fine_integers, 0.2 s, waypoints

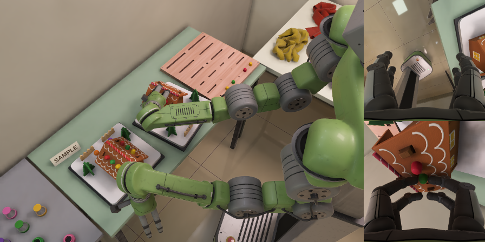R 638 -113 112, 32 -77 -56, 45 64 -62, 16, tips 18 -18 131, 18 14 131, -18 12 129, -18 -11 130. L 460 338 135, 0 0 -100, 74 -67 0, 126, tips 18 74 147, 18 -74 147, -18 -74 147, -18 74 147. Base. Camera 236 586 1100, 21 -52 -83, -92 -38 0
63781,-11314,11201,3858,23734,-10863,1643,1830,-1813,13113,1842,1429,13076,-1842,1178,12913,-1842,-1147,12951,46006,33782,13519,28698,12702,-39,12610,1842,7400,14657,1842,-7407,14654,-1842,-7408,14654,-1842,7408,14653,0,0,0

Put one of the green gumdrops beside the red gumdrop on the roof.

63865,-11300,11154,3856,23734,-10863,2483,1830,-2313,13113,1842,2129,13076,-1842,2078,13013,-1842,-2047,13051,46016,33712,13547,28786,12654,1,12610,1842,7400,14657,1842,-7409,14653,-1842,-7409,14653,-1842,7408,14653,-33,-64,-2
